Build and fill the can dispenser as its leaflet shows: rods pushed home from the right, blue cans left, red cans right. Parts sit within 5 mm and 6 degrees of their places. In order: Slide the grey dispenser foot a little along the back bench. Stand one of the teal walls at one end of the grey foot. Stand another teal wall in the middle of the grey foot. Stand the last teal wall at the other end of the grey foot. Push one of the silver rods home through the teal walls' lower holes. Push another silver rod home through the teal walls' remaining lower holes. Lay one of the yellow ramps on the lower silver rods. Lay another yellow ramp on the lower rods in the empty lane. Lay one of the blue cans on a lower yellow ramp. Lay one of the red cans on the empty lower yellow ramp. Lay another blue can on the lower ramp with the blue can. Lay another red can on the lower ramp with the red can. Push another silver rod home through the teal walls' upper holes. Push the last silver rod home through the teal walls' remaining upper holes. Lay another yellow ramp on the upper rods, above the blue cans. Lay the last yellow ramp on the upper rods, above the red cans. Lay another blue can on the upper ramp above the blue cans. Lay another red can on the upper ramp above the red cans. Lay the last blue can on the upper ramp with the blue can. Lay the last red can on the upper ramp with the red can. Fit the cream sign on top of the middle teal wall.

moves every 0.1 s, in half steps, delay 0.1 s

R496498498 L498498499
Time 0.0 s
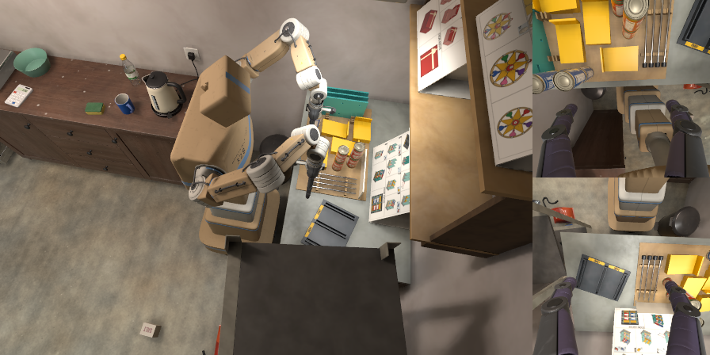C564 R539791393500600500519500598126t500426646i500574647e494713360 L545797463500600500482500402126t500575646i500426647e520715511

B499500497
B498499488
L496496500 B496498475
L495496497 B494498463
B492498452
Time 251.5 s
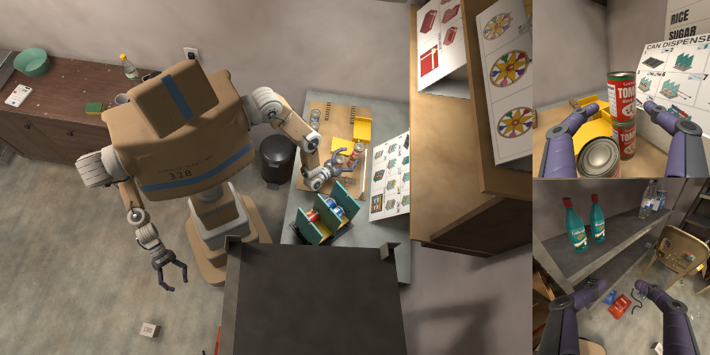C564 R407827295546552428418494443040t500471646i500528647e352774394 L596834445580500559559500420064t500541646i500460646e535771428

L522494518
L509496509
hold
hold
hold
hold
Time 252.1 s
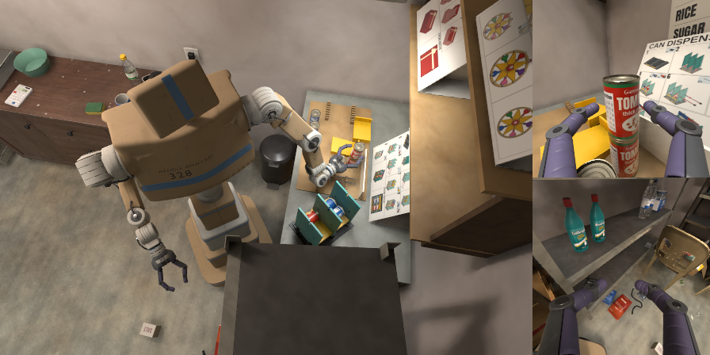C564 R407827295546552428418494443040t500471646i500528647e352774394 L601834449580500559559500420064t500541646i500460646e535770429

hold
L498496499
hold
hold
L500498500
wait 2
Lt500495500i500505500
hold
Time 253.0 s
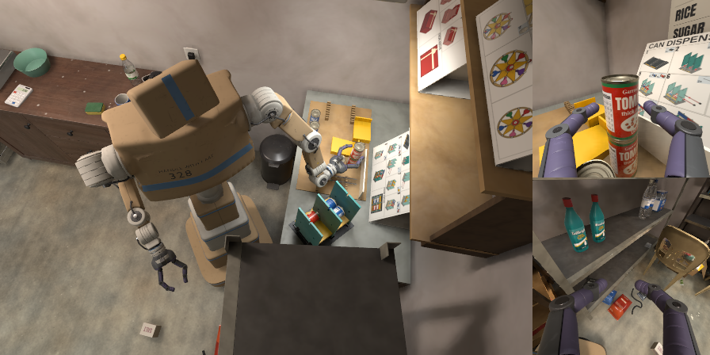C564 R407827295546552428418494443040t500471646i500528647e352774394 L602834449580500559559500420064t500541646i500460646e535771428

Lt500495500i500505500
Lt500495500i500505500
Lt500495500i500505500
Lt500495500i500505500
Lt500501500i500505500
Lt500489497i500516496
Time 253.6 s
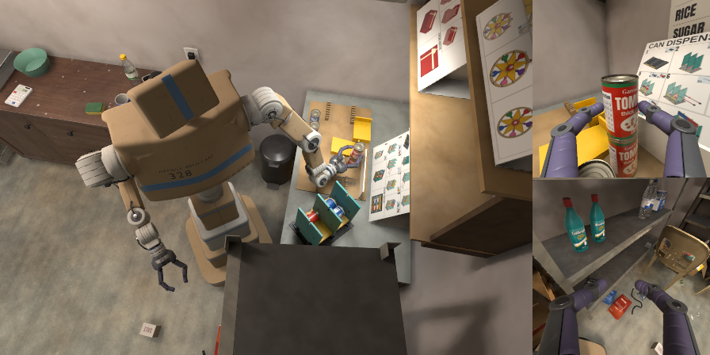C564 R407827295546552428418494443040t500471646i500528647e352774394 L602834449581500559559500419048t500533646i500468647e535771428

L497496501t500477493i500533489
Lt500467488i500544480
Li500543480
Lt500467487i500544479
L497486501
L497470501
L499460502
L499460502
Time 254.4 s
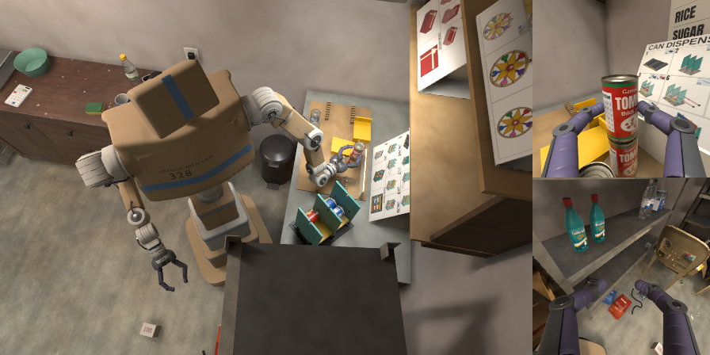C564 R407827295546552428418494443040t500471646i500528647e352774394 L601832449581500559559500419044t500530645i500470646e538768431

L497470501
L497482501
hold
hold
hold
